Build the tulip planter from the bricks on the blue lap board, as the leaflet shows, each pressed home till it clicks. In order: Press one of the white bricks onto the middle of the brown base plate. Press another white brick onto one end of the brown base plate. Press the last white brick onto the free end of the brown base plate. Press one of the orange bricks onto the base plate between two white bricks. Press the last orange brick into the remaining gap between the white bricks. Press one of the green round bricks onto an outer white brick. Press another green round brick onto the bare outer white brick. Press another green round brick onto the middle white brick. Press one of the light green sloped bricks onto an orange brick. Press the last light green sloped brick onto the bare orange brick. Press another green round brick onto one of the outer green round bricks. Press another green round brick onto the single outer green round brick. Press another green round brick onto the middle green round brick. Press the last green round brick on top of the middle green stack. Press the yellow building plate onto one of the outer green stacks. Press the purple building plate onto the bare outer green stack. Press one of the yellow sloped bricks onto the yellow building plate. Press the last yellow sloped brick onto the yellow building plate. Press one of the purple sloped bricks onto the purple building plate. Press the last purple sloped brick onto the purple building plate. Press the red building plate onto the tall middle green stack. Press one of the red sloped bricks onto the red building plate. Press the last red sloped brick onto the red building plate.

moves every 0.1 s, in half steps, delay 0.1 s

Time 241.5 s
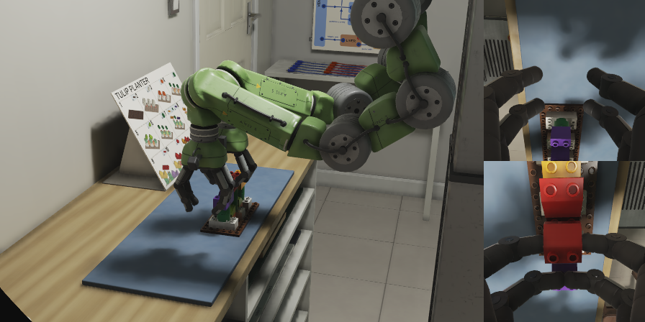C521 R495660626500600500596500474025t518479631i518520632m482506627r482493627e567616647 L484656589500600501404500526042t518529646i518471646m482471646r482529646e555611564

R502504501
R504506501
R502506501
R502506501
R503502503
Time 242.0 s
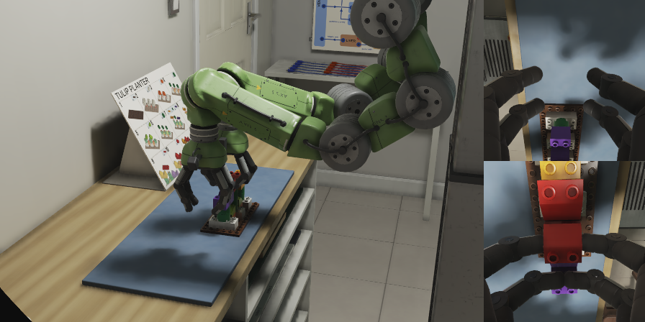C521 R495661627500600500596500474025t518479631i518520632m482506627r482493627e568616647 L484656589500600501404500526042t518529646i518471646m482471646r482529646e555611564

R503500503
R501502502
R500504500
R502508501
R505512503
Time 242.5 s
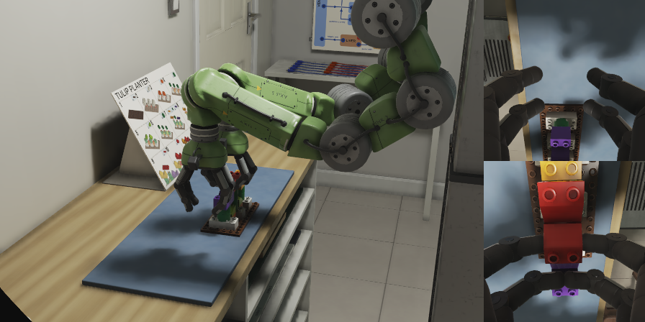C521 R495662627500600500596500474025t518479630i518520631m482506627r482493627e568617647 L484656589500600501404500526042t518529646i518471646m482471646r482529646e555611564

R505518503
R507520504
hold
hold
R504508501t500510496i500482492m500493496r500507496
R502504501t500504499i500493498m500498499r500502499
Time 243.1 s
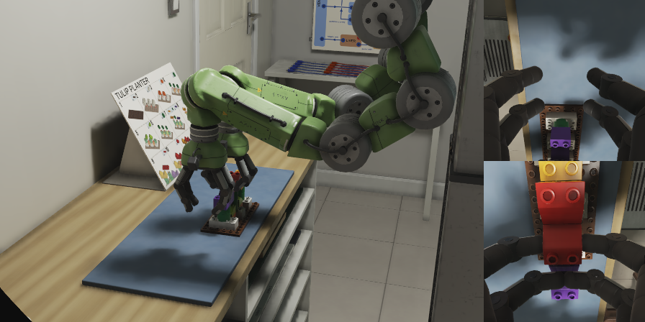C521 R495663627499600500597501474026t518478630i518520631m482506627r482493627e568617647 L484656588500600501404500526042t518529646i518471646m482471646r482529646e555611564

R502502499t500499500i500500501m500501500r500499500
R502500501t500499500i500501500
R502500501t500498500i500501500m500502500r500498500
R502496501t500498500i500502500m500503500r500497500
R502480499t500495500i500505500m500508501r500492501
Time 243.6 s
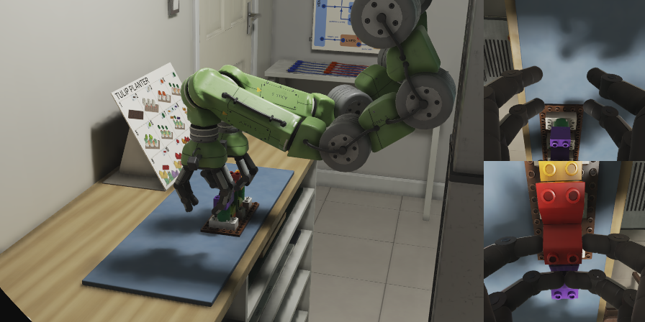C521 R495663627500600500596500474030t518476630i518522631m482507627r482492627e568617647 L484656589500600501404500526042t518529646i518471646m482471646r482529646e555611564

R503462505t500499500i500502500m500508502r500492502
R511452534t500496500i500506499m500514502r500487502
R522454565t500493502i500509502m500517502r500484502
R527464586t500489507i500514509m500520508r500480508
R529476594t500490510i500512510m500517510r500484510
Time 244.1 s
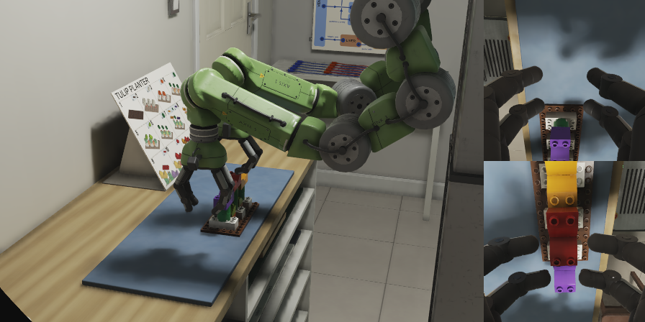C521 R499652638499600500596500474049t518467633i518532634m482527631r482473631e572613651 L484656589500600501404500526042t518529646i518471646m482471646r482529646e555611564

R531484597t500496505i500506505m500511508
R531486597r500495503
R531490597t500501499
R532494597
R532498595
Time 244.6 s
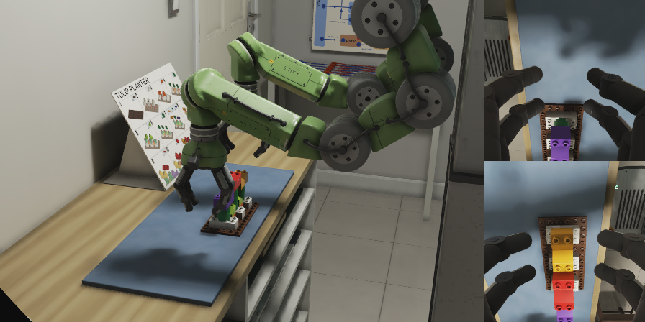C521 R506649663500600499596500474059t518463638i518538639m482538639r482462638e580610656 L484656589500600501404500526042t518529646i518471646m482471646r482529646e555611564

R528500588t500499501
R520502565
R513506542
R507504519e506486500 Le500502500
R503502505
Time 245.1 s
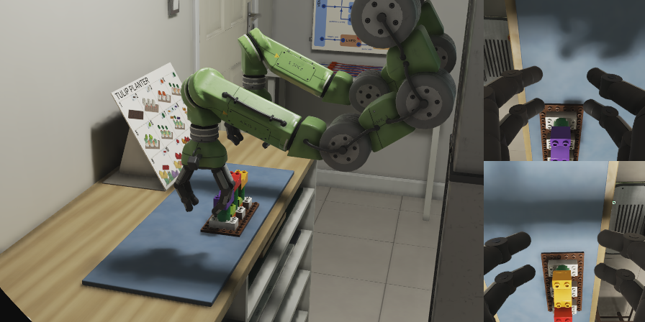C521 R511650679500600500597500474060t518462639i518538639m482538639r482462638e582609658 L484656589500600501404500526042t518529646i518471646m482471646r482529646e555611564

hold
hold
hold
hold
hold
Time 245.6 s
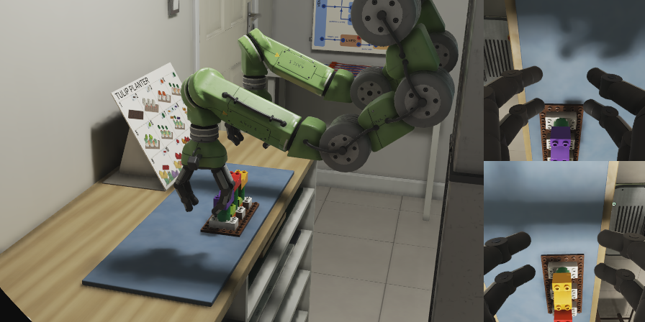C521 R511650678500600500596500474060t518462639i518538639m482538639r482462638e582608658 L484656589500600501404500526042t518529646i518471646m482471646r482529646e555611564

hold
hold
hold
hold
hold
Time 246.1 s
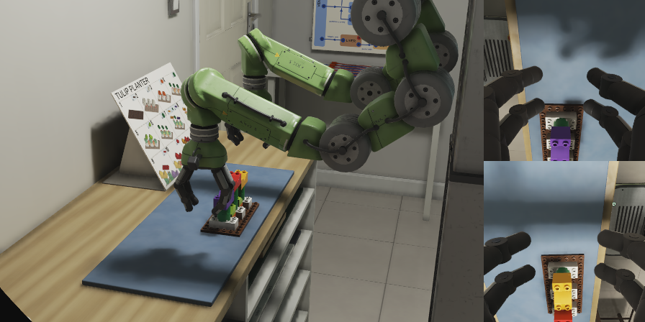C521 R511650678500600500596500474060t518462639i518538639m482538639r482462638e582608658 L484656589500600501404500526042t518529646i518471646m482471646r482529646e555611564

done
